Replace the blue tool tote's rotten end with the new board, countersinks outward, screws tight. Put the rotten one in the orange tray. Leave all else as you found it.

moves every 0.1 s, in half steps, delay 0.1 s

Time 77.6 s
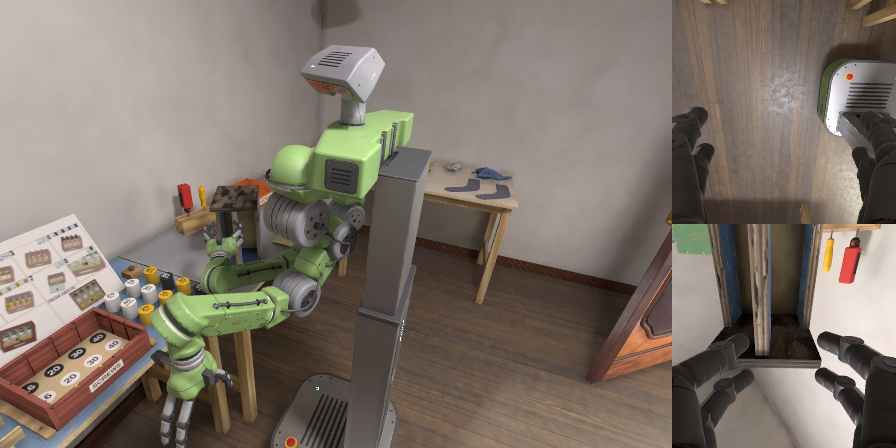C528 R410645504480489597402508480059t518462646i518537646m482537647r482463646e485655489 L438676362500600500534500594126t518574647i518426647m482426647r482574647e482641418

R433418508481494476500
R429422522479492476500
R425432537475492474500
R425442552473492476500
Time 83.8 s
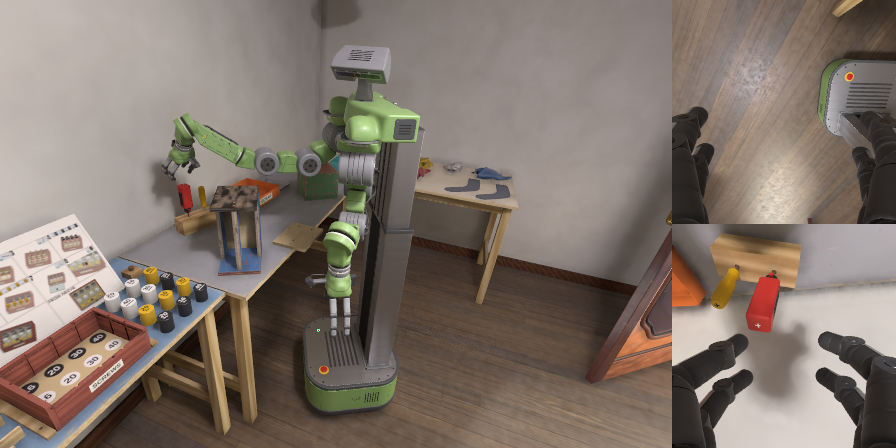C528 R343628583461584538448513416060t518462646i518538646m482538647r482462646e434610582 L509676439500600500484500599126t518574647i518426647m482426647r482574647e521641510

R479542565474510484500
R479542565474510482500
R478540562474508482500
R481534553477506488500
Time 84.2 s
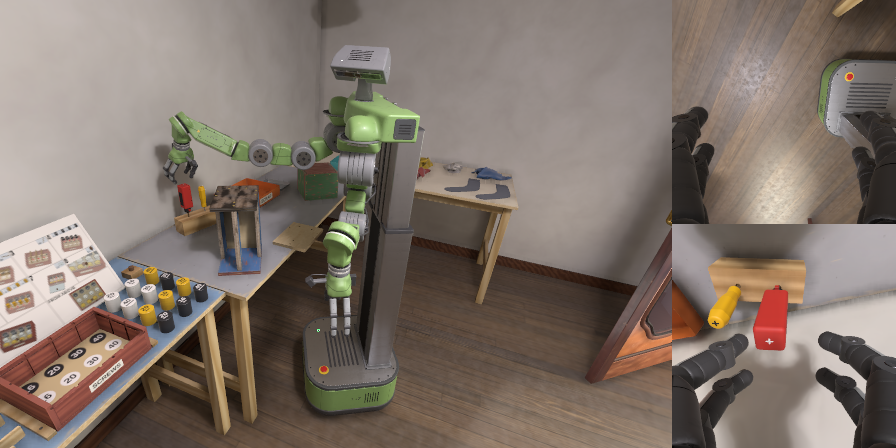C528 R338637596475594523442505418060t518462646i518538646m482538647r482462646e427605593 L509676439500600500484500599126t518574647i518426647m482426647r482574647e521641510

R489524538484506492500
R496510522491504497500
hold
hold
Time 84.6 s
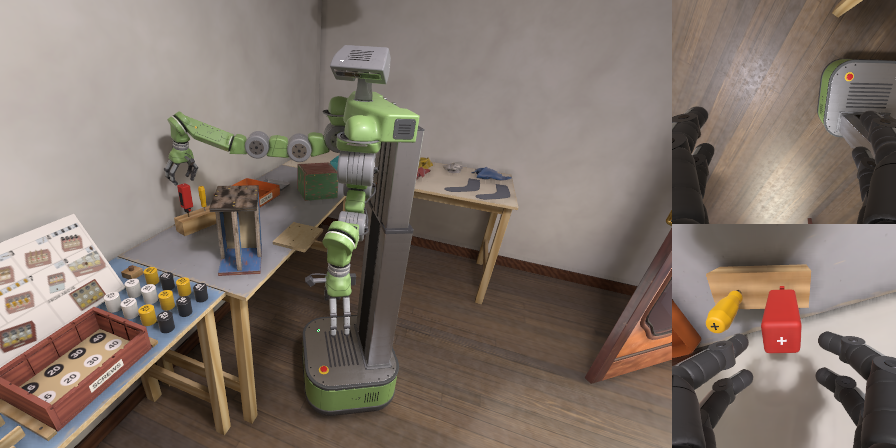C528 R336642603481597514440500420060t518462646i518538646m482538647r482462646e423599601 L509676439500600500484500599126t518574647i518426647m482426647r482574647e521641510

hold
hold
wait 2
R503498499
hold
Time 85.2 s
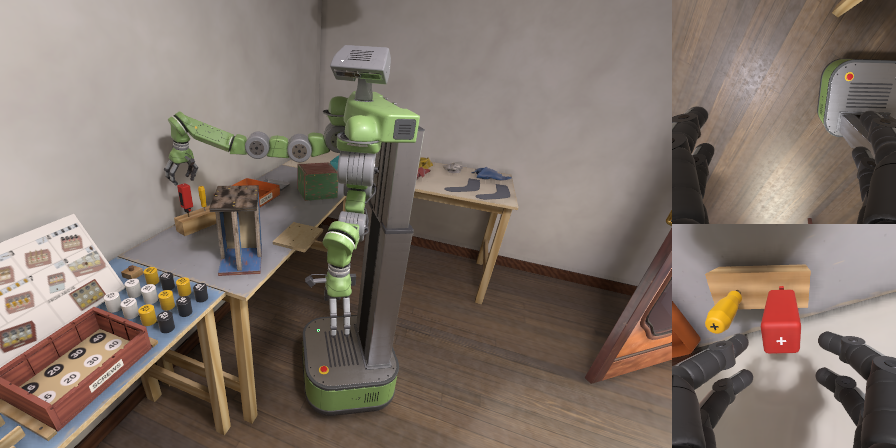C528 R336642603481597514440500420060t518462646i518538646m482538647r482462646e423600601 L509676439500600500484500599126t518574647i518426647m482426647r482574647e521641510

hold
hold
R504516501
R506536502500498500500
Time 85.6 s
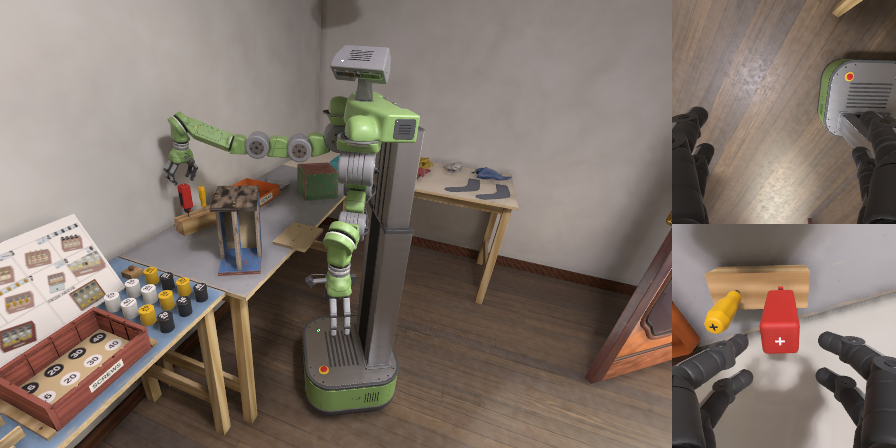C528 R336642602481597514440500420060t518462646i518538646m482538647r482462646e423599601 L509676439500600500484500599126t518574647i518426647m482426647r482574647e521641510

R506560502
R506572502
R506582502
R506580500
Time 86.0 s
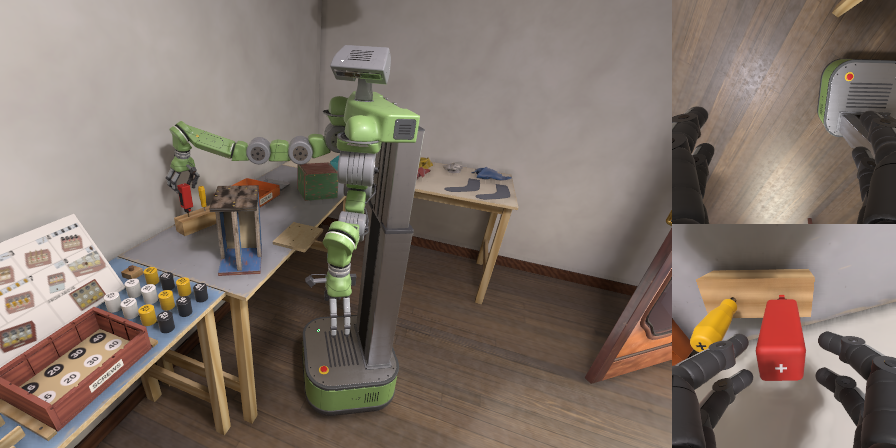C528 R336653603481597514440500420060t518462646i518538646m482538647r482462646e424607601 L509676439500600500484500599126t518574647i518426647m482426647r482574647e521641510

R506568502
R506556502
R504538501
R504524501
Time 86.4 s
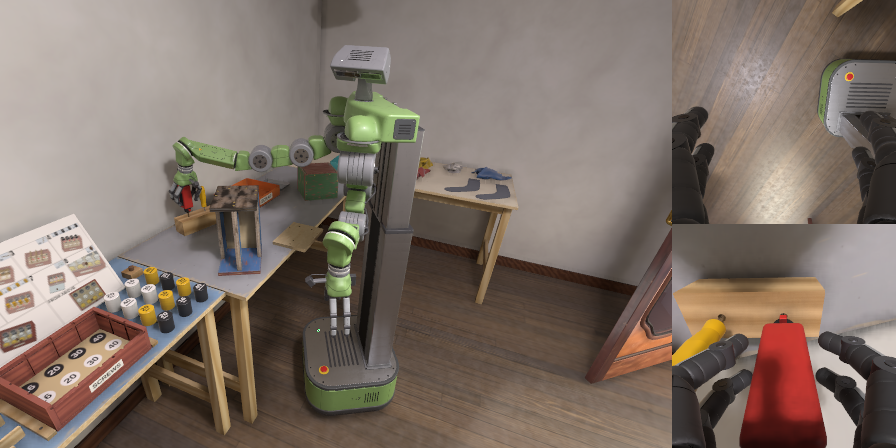C528 R337667603481597514440500420060t518462646i518538646m482538647r482462646e425614601 L509676439500600500484500599126t518574647i518426647m482426647r482574647e521641510

hold
hold
hold
hold
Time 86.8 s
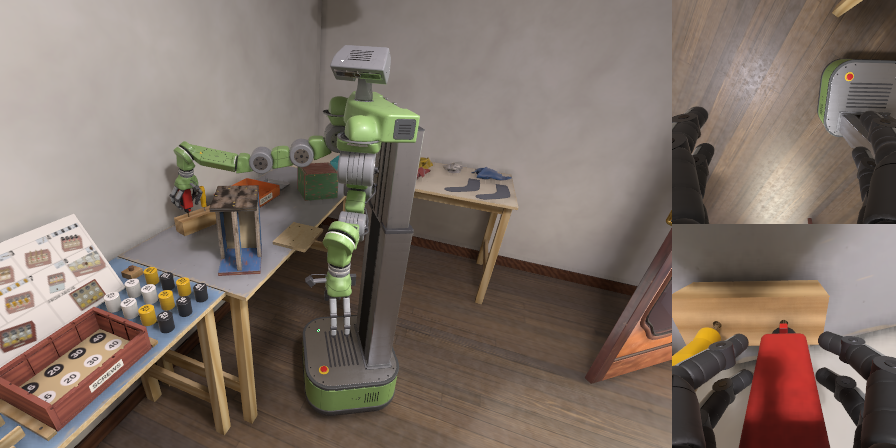C528 R337671603481597514440500420060t518462646i518538646m482538647r482462646e426616601 L509676439500600500484500599126t518574647i518426647m482426647r482574647e521641510

hold
hold
R504498499
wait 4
R501500503t500504500i500496500m500495500r500504500
Rt500505500i500495500r500505500
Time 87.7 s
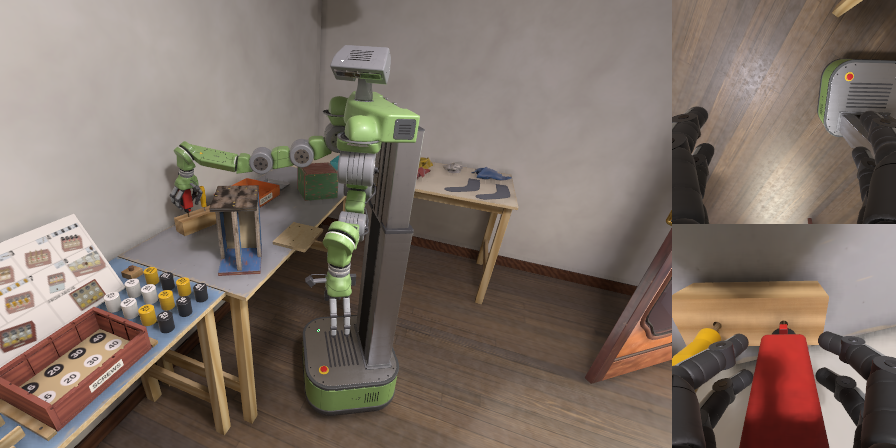C528 R337671603481597514440500420060t518462646i518538646m482537647r482462646e426616601 L509676439500600500484500599126t518574647i518426647m482426647r482574647e521641510

R501500503t500505500i500495500m500495500r500505500
Rt500505500i500495500m500495500r500505500
Rt500505500i500495500m500495500r500505500
Rt500505500i500495500m500495500r500505500
